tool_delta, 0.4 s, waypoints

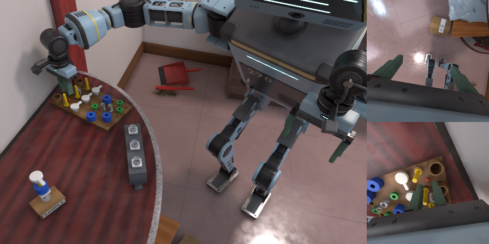R -387 740 884, 0 100 1, -85 0 53, 22. L 350 508 465, 0 100 0, -77 0 63, 110. Base. Camera 805, 6 70 71, 100 -9 0

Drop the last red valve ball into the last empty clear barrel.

R501499541500500500500 L500500500 B500500500
